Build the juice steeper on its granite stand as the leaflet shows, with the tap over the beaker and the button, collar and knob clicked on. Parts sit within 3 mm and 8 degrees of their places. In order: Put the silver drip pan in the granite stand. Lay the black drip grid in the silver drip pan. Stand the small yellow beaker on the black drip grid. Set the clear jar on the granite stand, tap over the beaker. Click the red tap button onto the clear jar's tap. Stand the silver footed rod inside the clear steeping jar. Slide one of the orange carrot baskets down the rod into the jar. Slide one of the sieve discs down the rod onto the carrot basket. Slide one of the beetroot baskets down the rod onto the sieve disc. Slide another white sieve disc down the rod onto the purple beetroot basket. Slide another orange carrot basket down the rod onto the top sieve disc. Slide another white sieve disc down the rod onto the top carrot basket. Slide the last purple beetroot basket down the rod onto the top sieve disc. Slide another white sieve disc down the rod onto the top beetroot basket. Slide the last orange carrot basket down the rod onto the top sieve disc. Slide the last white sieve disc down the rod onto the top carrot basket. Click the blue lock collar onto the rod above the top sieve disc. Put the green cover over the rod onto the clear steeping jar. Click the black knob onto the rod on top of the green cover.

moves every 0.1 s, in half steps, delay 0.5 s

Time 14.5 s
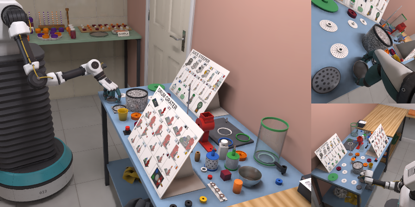C527 R441702658499600500595501468059t515509624i524583625m506583625r490540564l479539558e344663634

R505458470500534500500r500501497l500501498
R508462459500546500500
R514466454500552500500
R522472448499554499500r500501498l500501498
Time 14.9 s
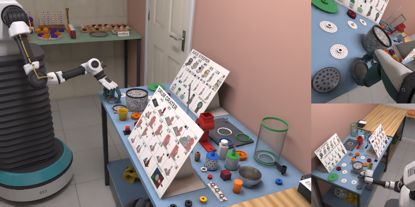C527 R442700658500600501595501467059t515509624i524583626m506583625r490540561l479539555e344663634

R536474443499552499500
R545490437499544501500
R546506436499532501500r499502499
R536516448499522499500
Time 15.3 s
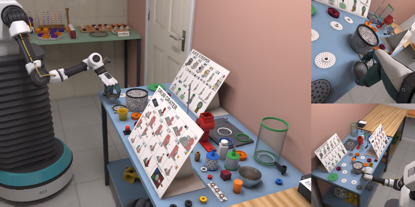C527 R443692651500600501583501444059t515509624i523583626m506583625r490541558l478540553e349661632

R520516466499514499500
R506510486
hold
hold
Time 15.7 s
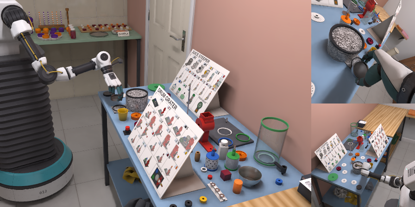C527 R451689638500600500559500419059t515509624i524583626m506583625r490541556l478541551e358657635

hold
R494506503
R491516503
R493520501
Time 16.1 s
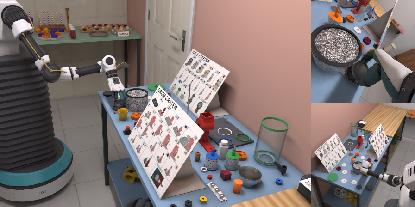C527 R456693632500600500552500415059t515509624i524583626m506583625r490543556l478541551e363654637

R497514500
R499512501
R499512501t500511499i500494499m500494499
R499508501t500504500i500498500m500498500
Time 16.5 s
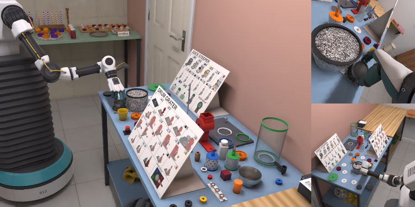C527 R455694632500600500552500415059t515509624i524583626m506583625r490543556l478541551e363655637

Rt500499500i500501500m500501500
Rt500497500i500504500m500503500
Rt500495500i500505500m500505500
Rt500494500i500507500m500508500r500498504l500500503
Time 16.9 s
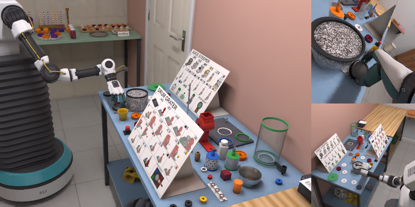C527 R455698632500600500552500415059t515509624i524583626m506583625r490543556l478541551e362656638

Rt501497500i500505500m500506500r500499504l500499503
Rr500498507l501498506
Rl501499503
R497494500t500503500i500497500m500497500r500499506l501499505
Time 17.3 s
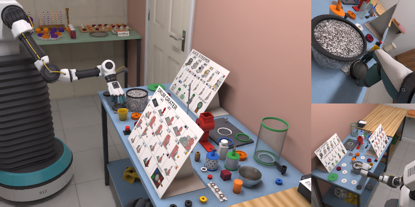C527 R455699632500600500552500415064t514506624i524586626m506585626r490543556l478541551e362656638

R496478501t500505500i500499500m500498500r500500503
R494460506500502500500t500503500i500498500m500497500r500500502
R483448522500508500500t500505500i500498500m500498500
R471446545500512500500t500499500i500499500m500499500
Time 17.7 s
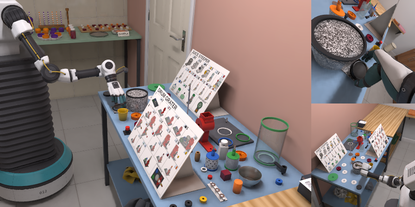C527 R455699632500600500552500415074t515502624i524591626m506591626r490541562l478540556e362656638

R460462574500510500500t500499500
R457482594500506500500
R457498605
R458502607501496501500
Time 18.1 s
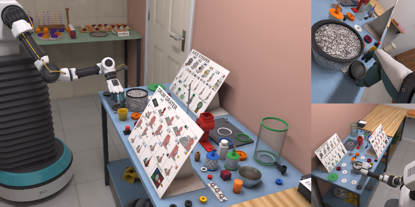C527 R454694633500600500551500414068t515506624i524589626m506589626r490540566l479539559e362656637

R460504605501492501500
R456506604500492500500
R456506595500494500500
R459508581500494500500
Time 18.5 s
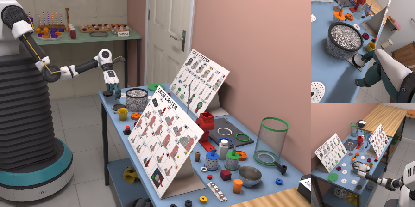C527 R446689649501600500546499411067t515506624i524589626m506588626r490540566l479539560e360659646

R469516555
R481522529
R491516511
hold
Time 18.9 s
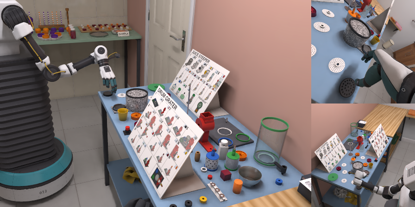C527 R438690670500600500550500413068t515506624i524589626m506588626r490540566l479539560e354665664

R497498500
hold
hold
hold
